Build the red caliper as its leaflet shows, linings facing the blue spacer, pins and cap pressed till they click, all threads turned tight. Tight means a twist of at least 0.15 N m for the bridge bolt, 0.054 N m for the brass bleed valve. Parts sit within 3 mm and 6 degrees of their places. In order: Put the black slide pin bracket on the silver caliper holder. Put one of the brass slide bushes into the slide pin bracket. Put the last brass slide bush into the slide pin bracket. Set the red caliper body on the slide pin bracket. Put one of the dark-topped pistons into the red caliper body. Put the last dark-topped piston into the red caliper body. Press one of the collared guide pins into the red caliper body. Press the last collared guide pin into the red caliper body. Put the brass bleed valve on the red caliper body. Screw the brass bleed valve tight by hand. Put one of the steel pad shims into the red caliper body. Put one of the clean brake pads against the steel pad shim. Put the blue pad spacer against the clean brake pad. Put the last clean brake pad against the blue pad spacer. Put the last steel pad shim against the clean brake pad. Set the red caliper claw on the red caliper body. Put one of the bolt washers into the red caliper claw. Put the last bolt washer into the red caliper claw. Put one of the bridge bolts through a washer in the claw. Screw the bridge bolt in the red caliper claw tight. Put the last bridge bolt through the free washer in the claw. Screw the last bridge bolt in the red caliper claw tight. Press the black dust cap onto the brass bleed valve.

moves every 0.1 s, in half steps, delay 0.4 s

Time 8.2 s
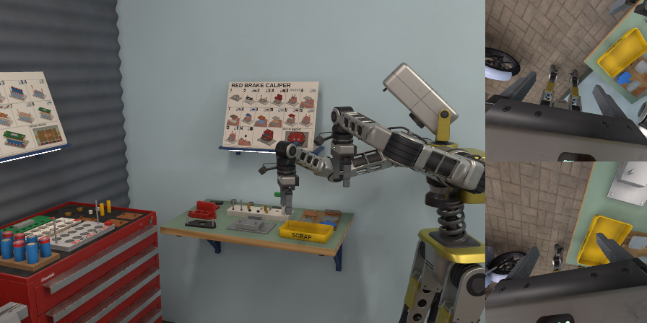C512 R538631654500600500492500600110e590603695 L581598622500600500492500600110e608559557

B493500515
B494500514
B494500513
B494500512
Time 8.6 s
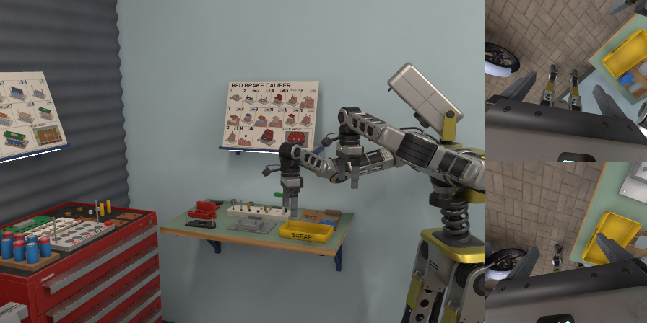C512 R540631648500600500487500599110e591604692 L585598618500600500487500599110e614559554

B495500511
B496500510
B497500508
B497500507
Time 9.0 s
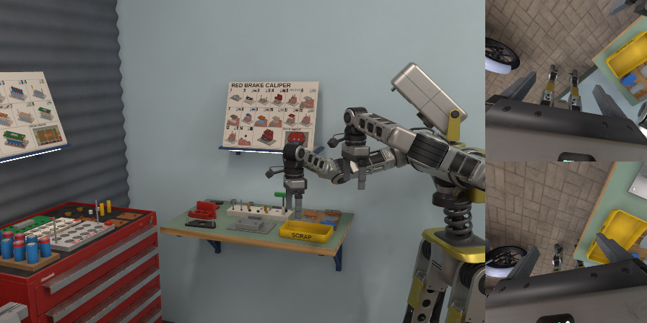C512 R543631642500600500483500599110e592604687 L589598614500600500483500598110e622559551

B497500505
B498500504
hold
hold
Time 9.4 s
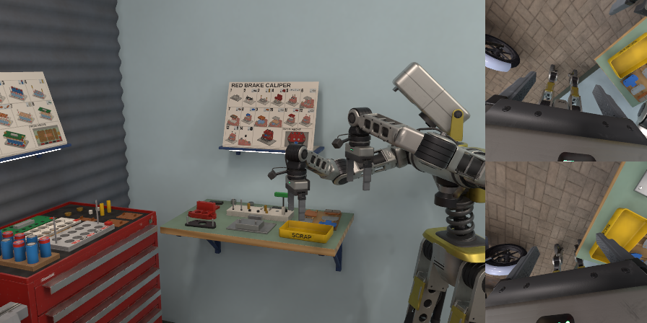C512 R545631638500600500480500598110e592604685 L591598611500600500480500598110e626559550

hold
hold
hold
hold
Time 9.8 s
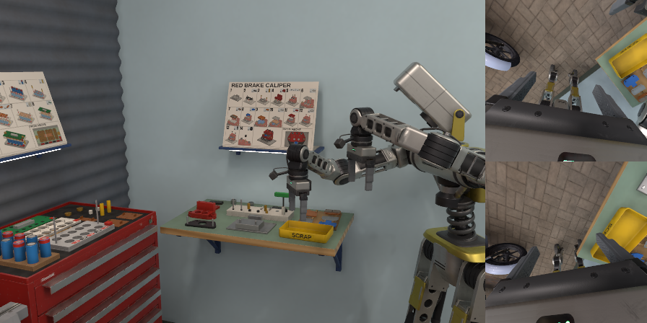C512 R545631637500600500480500598110e592604685 L592598611500600500480500598110e627559550

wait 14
B502500504
B505500513
B509500525
R499502497 B513500537
L499500497 B517501548
R499500497 B520501556
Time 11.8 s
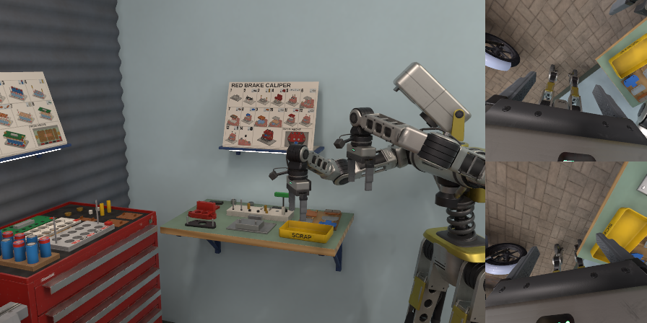C512 R545631636500600500479500598110e591604683 L592598610500600500479500598110e628559549

B523502564
L501500498 B526502570
R501500498 B527502576
B528502579
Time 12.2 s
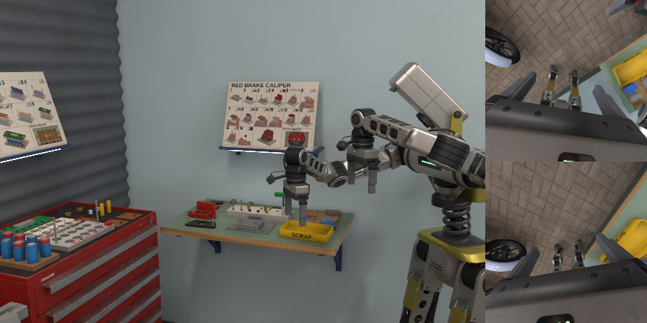C512 R541631618500600500468500595110e580603668 L591598597500600500467500595110e634559540

R501500498 B529502580
B529502580
B528502578
B526502574
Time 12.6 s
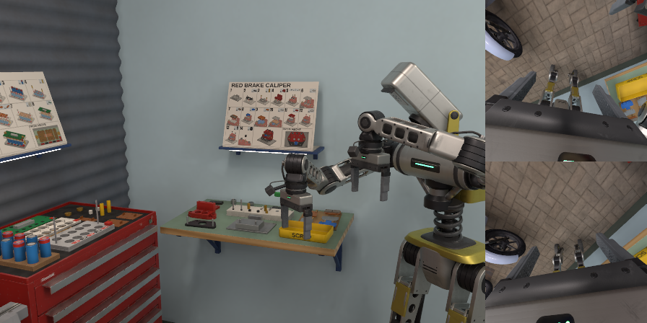C512 R539631584500600500448500586110e566603640 L592598574500600500448500585110e648559527

B524502569
B522501562
B520501554
R499500502 B516500544
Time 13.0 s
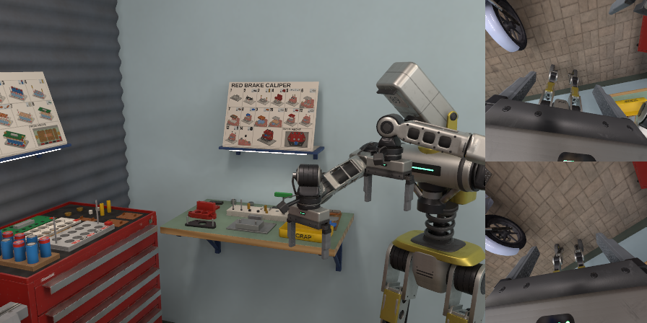C512 R544631551500600500432500573110e560603616 L598598553500600500432500573110e660559519

B512500534
L499500502 B508500523
R498498504 B504500511
L499500502
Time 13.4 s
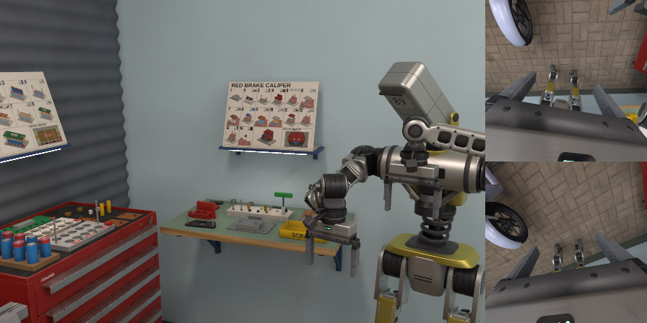C512 R556631521500600500418500558110e558603585 L608598533500600500418500558110e677559512

R498500504
hold
hold
L499486497493502505500
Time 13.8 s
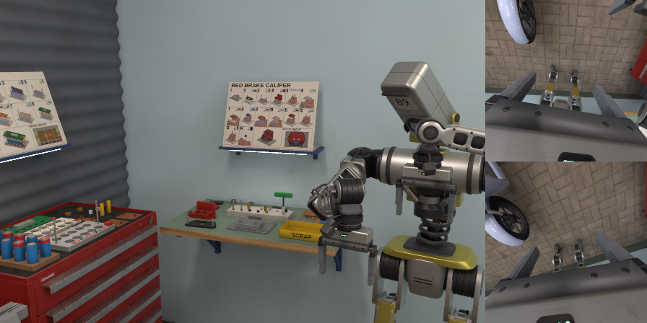C512 R561631513500600500415500553110e559603580 L612598528500600500415500553110e680559512

L497468496482506513500
L496456495467510523500
L495452493454512530500
L493448492449512536500
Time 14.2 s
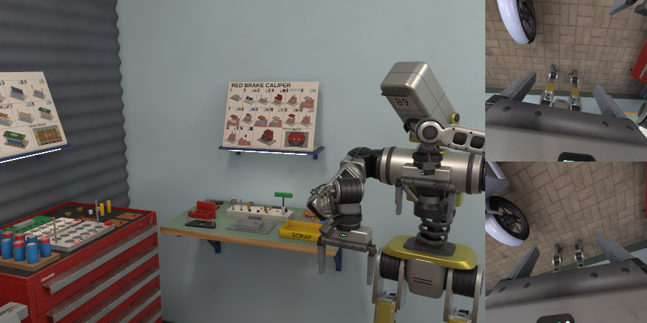C512 R560631514500600500415500553110e558604580 L612598529500600500415500553110e680559512

L492446493446512541500
L492444493444514545500
L492442493446514546500
L491438495447512546500
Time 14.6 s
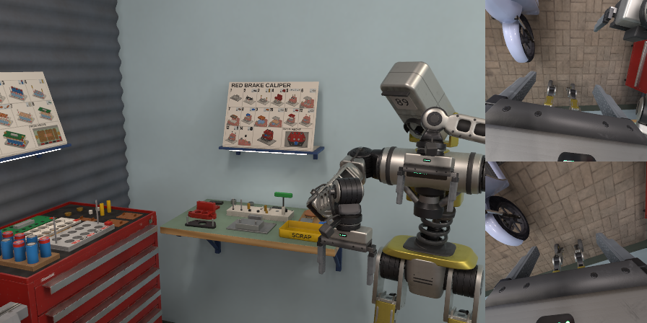C512 R560631513500600500415500553110e558604580 L611589527481595474419500559110e687552514

L493436496447510546500
L494438499453510545500e534494505
L496442503459512542500
L498458504469510531500
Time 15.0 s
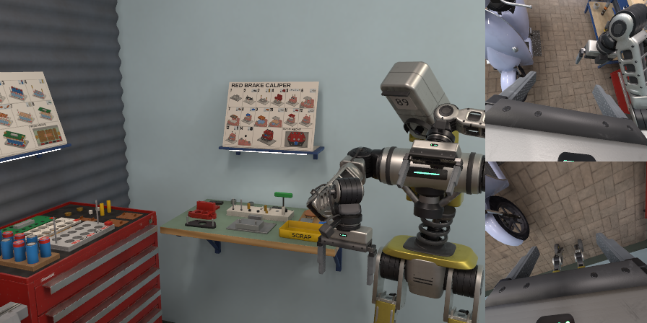C512 R560631513500600500415500553110e558604580 L609578526453571447425500566110e694550515

L499476502481506519500
L497490501491502509500
hold
hold
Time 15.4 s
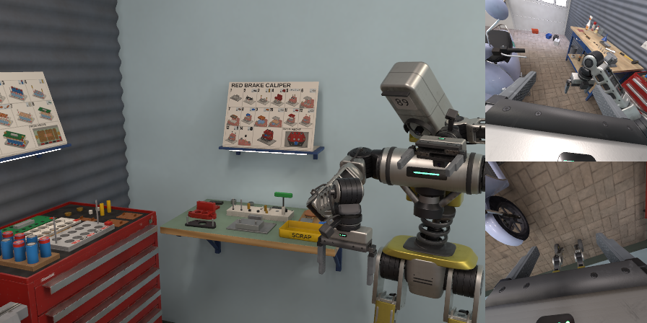C512 R560631513500600500415500553110e558604580 L608565526431530434430500572110e701549516

L501500498500500500500
hold
hold
R501500498499500502500
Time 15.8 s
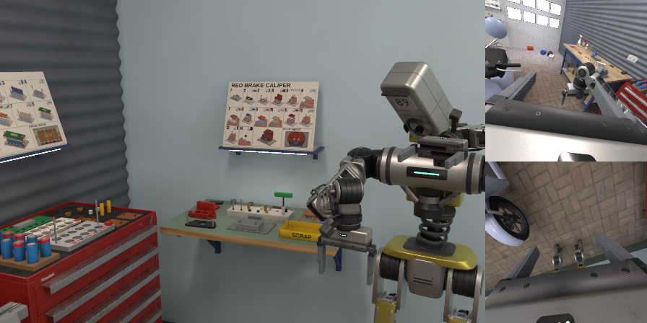C512 R560631513500600500415500553110e558604580 L608562526428518433432500574110e702550515

R503500490493498505500
R504502480486496508500
R503502470478492515500e491506509
R495498459470486522500e483504514
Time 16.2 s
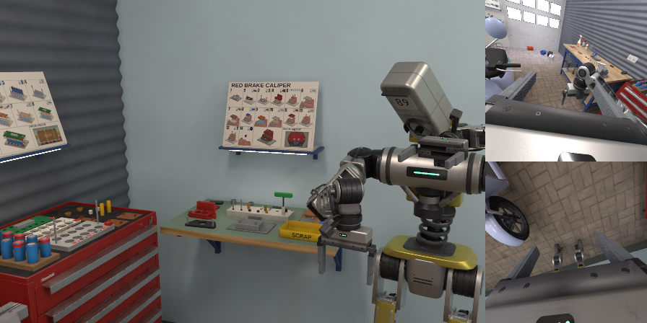C512 R560631513499600500415500553110e558604580 L608562526427518434432500574110e702550515

R483494452462478532500e477510522
R473490449457468541500e469510528
R473484449456456547500e462510536
R484478450458446552500e459506542
